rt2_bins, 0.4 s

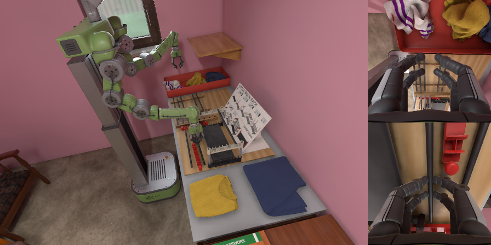R 442 -227 26, 4 0 -100, -100 0 -4, 5, tips 18 -9 146, 18 12 146, -18 12 146, -18 -9 146. L 445 463 293, 0 0 -100, 100 0 0, 18, tips 18 17 147, 18 -17 146, -18 -17 146, -18 17 146. Base. Camera 323 -1078 952, 4 75 -66, 98 -17 -13

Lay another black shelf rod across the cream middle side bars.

0 129 128 142 128 128 128 255 128 129 127 128 127 127 128 127 128 128 129 127 129 128 128 128 128 128 219 128 128 128 128 128 128 128 128 128 128 128 128 128 128 128
